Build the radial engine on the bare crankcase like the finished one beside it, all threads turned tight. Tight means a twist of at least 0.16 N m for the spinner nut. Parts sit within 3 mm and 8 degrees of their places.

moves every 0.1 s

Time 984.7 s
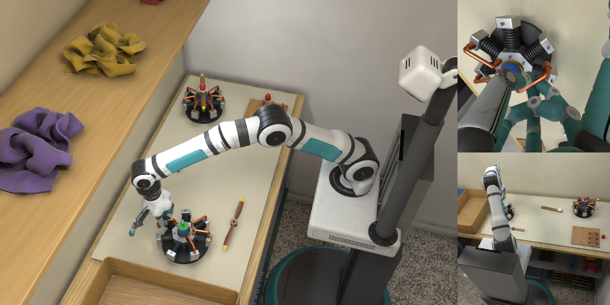C548 R449830474515599502486500599006t500489647i610464630m506508647r494508647l520507593e536733489

R493516490
R498512497
R501505500
R502501501
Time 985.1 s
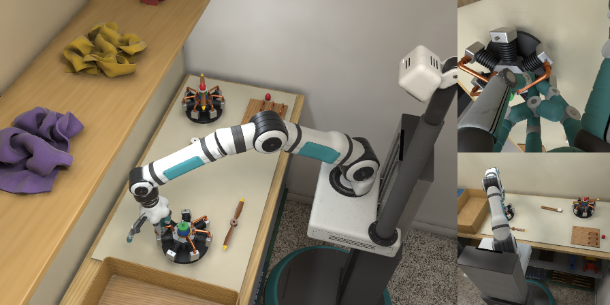C548 R448835472515599502487500599006t500489647i610464630m506508647r494508647l520507593e533737488

hold
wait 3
R502498502
R503498503
hold
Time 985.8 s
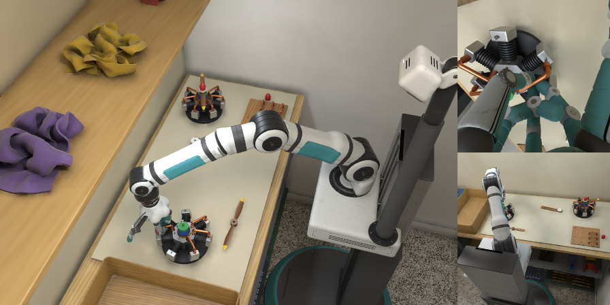C548 R448835472515599502487500599006t500489647i610464630m506508647r494508647l520507593e533737488

hold
hold
R501502500502500500500
R501504499503500500500
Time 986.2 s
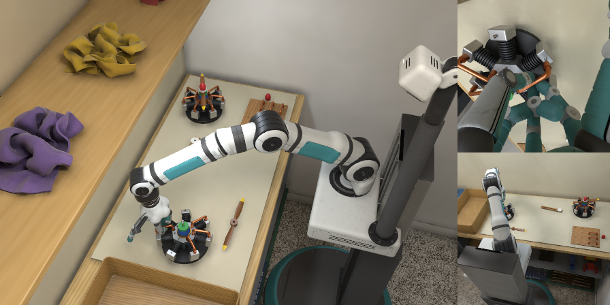C548 R448836472515599504487498599006t500489647i610464630m506508647r494508647l520507593e533737488

R501504499
R501503500
R501503501
R502502501
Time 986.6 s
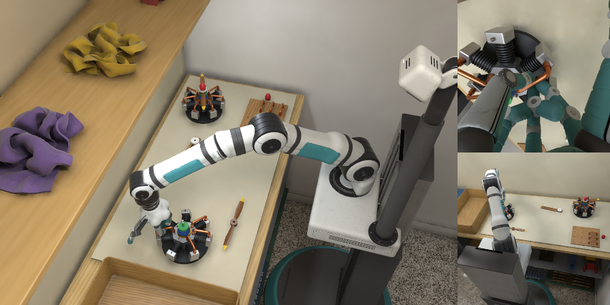C548 R448838472515599504487498599006t500489647i610464630m506508647r494508647l520507593e532739487

R503501501
R503500500
R503500500500500502500
R503501501500500504500
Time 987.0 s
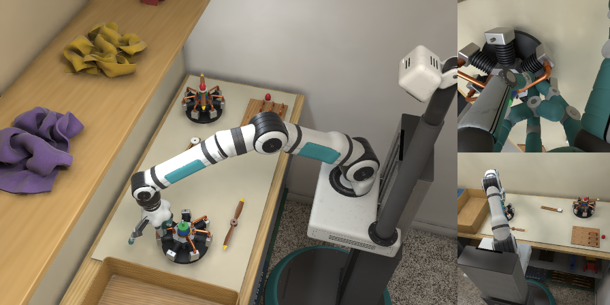C548 R448839472514599504487497599006t500489647i610464630m506508647r494508647l520507593e533738487

R503501501499500505500
R503501501499500506500
R503501501499500506500
R503501501499500505500
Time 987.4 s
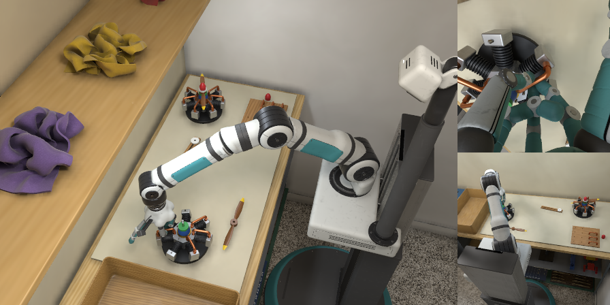C548 R449840472505600503487498599006t500489647i610464630m506508647r494509647l520507593e536733488

hold
R502499501500500501500
hold
hold
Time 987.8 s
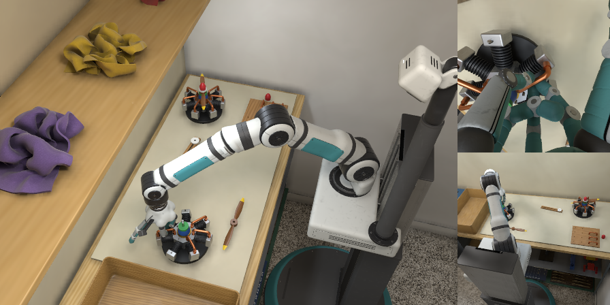C548 R449840472503600503487498599006t500489647i610464630m506508647r494508647l520507593e537731488

Rt500490500m504506501r496506501
Rt500490499
Rt500490499
Rt500495500m503505500r497504500
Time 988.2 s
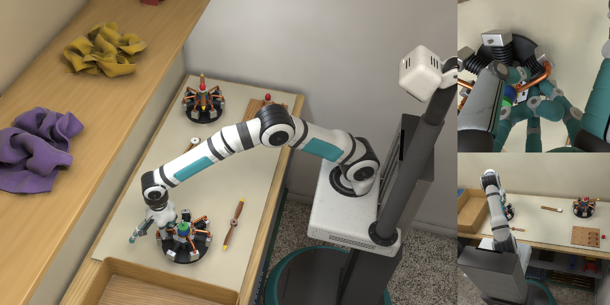C548 R449840472503600503487498599021t500479646i610464630m510514648r490514648l520507593e537731488

Rt500501501m501502499r499502499
Rt500503501
Rr500500499
Rt500502500
hold
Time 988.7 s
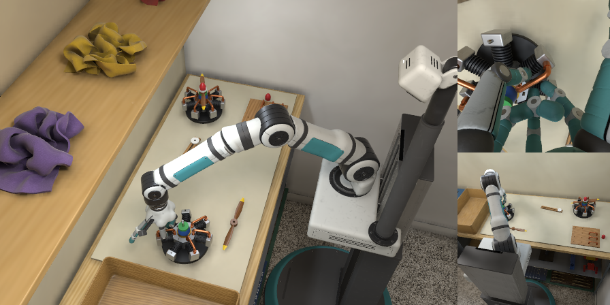C548 R449840472503600503487498599020t500482647i610464630m511515647r490514647l520507593e537731488

hold
R501492501
R502484502
R507473510500498500500
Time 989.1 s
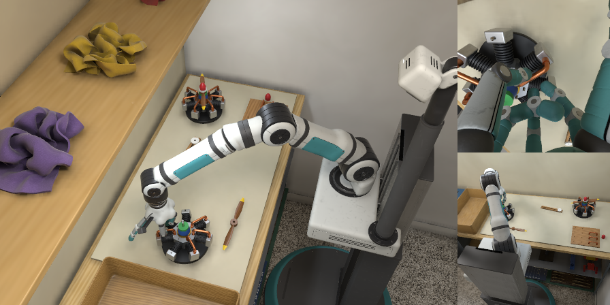C548 R450836473503600503487498599020t500482647i610464630m511515647r490514647l520507593e538730488

R513469521500496500500
R519475536500494500500
R526486548499492500500
R529494554499490500500
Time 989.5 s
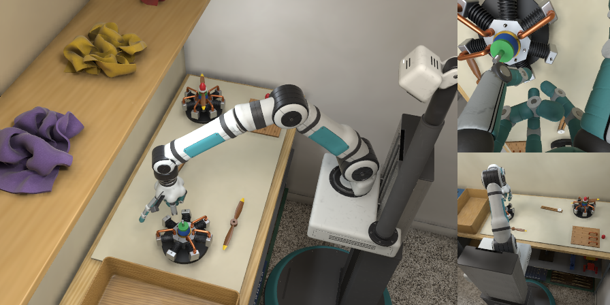C548 R458827490503600502477498597020t500482647i610464630m511515647r490514647l520507593e546719495

R531497556500489500500
R531499557500490500500
R531499557500490500500
R531499557500489500500
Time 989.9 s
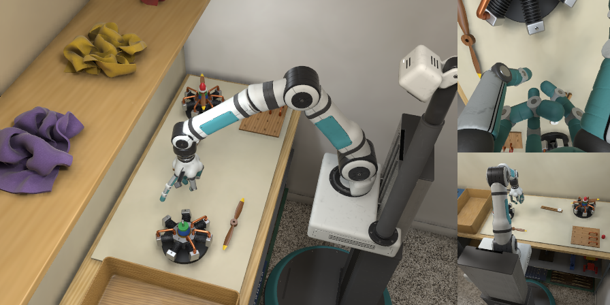C548 R471827514502600502461499592020t500482647i610464630m511515647r490514647l520507593e555711505

R531499557500489499500
R531499557500490499500
R531499557500490500500
R531499557500489500500
